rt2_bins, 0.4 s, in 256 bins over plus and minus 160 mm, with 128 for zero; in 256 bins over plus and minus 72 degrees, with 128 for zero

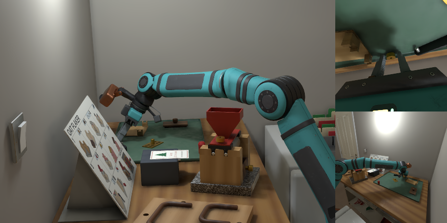R 839 -588 22, 57 5 -82, -9 100 0, 33. Base. Camera 557 1390 616, 5 -97 -25, -100 -4 -5

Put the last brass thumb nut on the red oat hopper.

0 128 128 128 128 128 127 230 128 128 128
